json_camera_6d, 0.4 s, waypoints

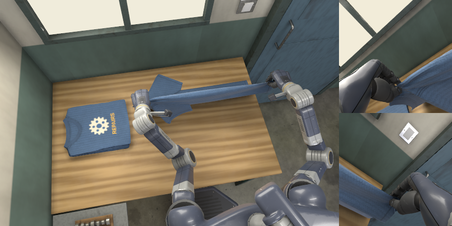R 487 -153 1202, -6 6 100, -15 -99 5, 0, tips 16 38 125, 22 51 126, 5 50 126, -12 47 122, -27 49 109. L -115 -61 1152, -7 6 100, 15 99 -5, 0, tips 15 -36 125, 22 -51 126, 2 -50 126, -12 -47 122, -28 -49 110. Base. Camera 1314, 2 -39 -92
{"right": {"position": [0.487, -0.153, 1.202], "rotation": [-0.986, 0.147, -0.073, -0.150, -0.987, 0.048], "gripper": 0.000, "thumb": [0.016, 0.038, 0.125], "index": [0.022, 0.051, 0.126], "middle": [0.005, 0.050, 0.126], "ring": [-0.012, 0.047, 0.122], "little": [-0.027, 0.049, 0.109]}, "left": {"position": [-0.115, -0.061, 1.152], "rotation": [0.986, -0.147, 0.080, 0.151, 0.987, -0.049], "gripper": 0.000, "thumb": [0.015, -0.036, 0.125], "index": [0.022, -0.051, 0.126], "middle": [0.002, -0.050, 0.126], "ring": [-0.012, -0.047, 0.122], "little": [-0.028, -0.049, 0.110]}, "base": [0.000, 0.000, 0.000]}

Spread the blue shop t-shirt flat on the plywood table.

{"right": {"position": [0.487, -0.151, 1.208], "rotation": [-0.985, 0.152, -0.081, -0.157, -0.986, 0.058], "gripper": 0.000, "thumb": [0.020, 0.076, 0.104], "index": [0.018, 0.028, 0.115], "middle": [0.005, 0.039, 0.120], "ring": [-0.012, 0.047, 0.122], "little": [-0.027, 0.049, 0.109]}, "left": {"position": [-0.115, -0.059, 1.157], "rotation": [0.986, -0.147, 0.077, 0.151, 0.987, -0.046], "gripper": 0.000, "thumb": [0.020, -0.075, 0.104], "index": [0.019, -0.028, 0.114], "middle": [0.005, -0.040, 0.120], "ring": [-0.012, -0.048, 0.122], "little": [-0.027, -0.050, 0.110]}, "base": [0.000, 0.000, 0.000]}
